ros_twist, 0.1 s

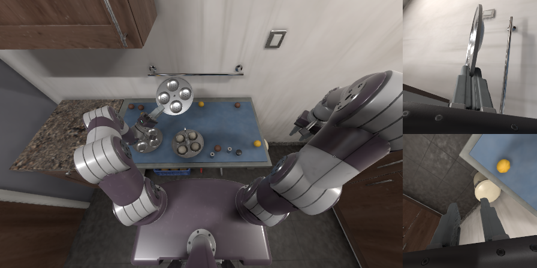R 332 -430 1133, 7 -6 -100, 66 75 0, 33. L 490 202 1137, 55 -73 40, 50 -10 -86, 4. Base. Head 0 57. Camera 12 0 1643, 54 0 -84, 0 -100 0

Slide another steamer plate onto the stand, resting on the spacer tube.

right_twist: {linear: {x: 0.000, y: 0.000, z: 0.000}, angular: {x: 0.00, y: 0.00, z: 0.00}}
right_gripper: {position: 0.033}
left_twist: {linear: {x: -0.054, y: -0.030, z: -0.021}, angular: {x: 0.37, y: 0.37, z: -0.84}}
left_gripper: {position: 0.000}
cmd_vel: {linear: {x: 0.000, y: 0.000}, angular: {z: 0.00}}
head: {pan: 0.00, tilt: 0.00}
